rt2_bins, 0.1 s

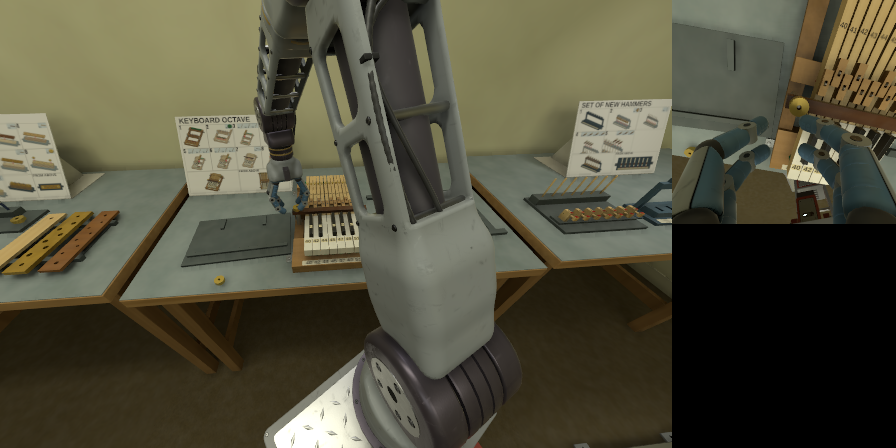R 806 -56 130, -7 2 -100, -27 -96 0, 33, tips 18 -25 147, 18 25 147, -18 24 147, -18 -24 146. Base. Head -35 43. Camera 289 142 542, 60 -42 -68, -58 -82 0

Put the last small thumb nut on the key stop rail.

0 125 145 123 128 128 163 187 128 128 128 128 128 128 128 128 128 128 128 128 128 128 128 128 128
